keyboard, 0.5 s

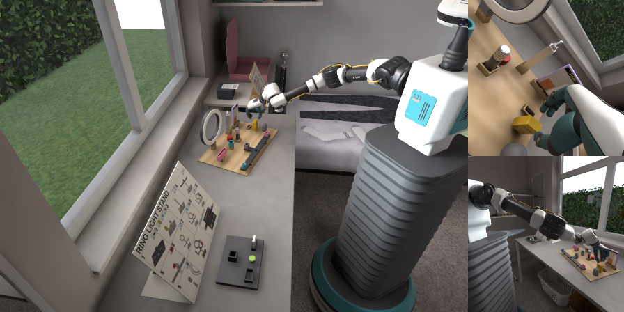R 82 901 1479, 9 97 24, -94 0 35, 33, tips 15 23 124, 24 71 126, 6 71 125, -10 40 66, -21 39 59. Base. Camera 1002, -3 63 78, 100 4 0

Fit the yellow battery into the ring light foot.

> f28 w2
